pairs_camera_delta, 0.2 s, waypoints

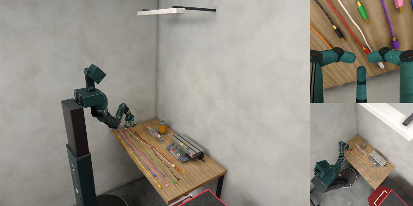R -260 258 2094, 4 89 44, -89 -17 42, 24, tips 0 -20 136, 18 10 137, -17 10 137. Base. Camera 1940, 2 -93 -37

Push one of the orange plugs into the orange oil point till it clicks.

position x=+1 y=-13 z=-13 rotation rx=+3.9 ry=-0.6 rz=-1.4 grip=+1 thumb thumb_x=+0 thumb_y=+0 thumb_z=+0 index index_x=+0 index_y=+0 index_z=+0 middle middle_x=+0 middle_y=+0 middle_z=-1 | base forward=+0 left=+0 turn_left=+0.0
